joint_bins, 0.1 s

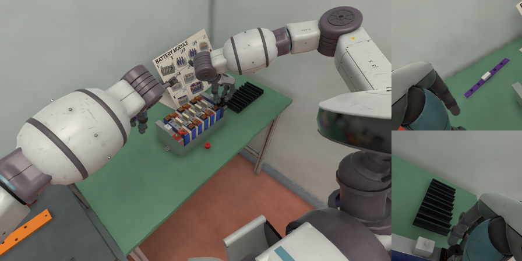R joints 131 28 -115 95 83 -104 151, 755 -168 155, 1 1 -100, 3 -100 -1, 16, tips 21 39 153, 34 74 155, 9 76 154. L joints 146 62 -107 128 68 -86 87, 640 260 308, 0 0 -100, -93 -36 0, 11, tips 22 -36 153, 23 -81 155, 9 -54 93. Torso joints 437. Base. Camera 101 331 850, 58 -32 -75, -50 -87 -2

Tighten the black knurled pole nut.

131 125 123 124 138 130 137 2 128 128 128 128 128 128 128 128 128 128 128 128 128 128 128 128 25 128 128 128 128 128 128 128 128 128 128 128 128 128
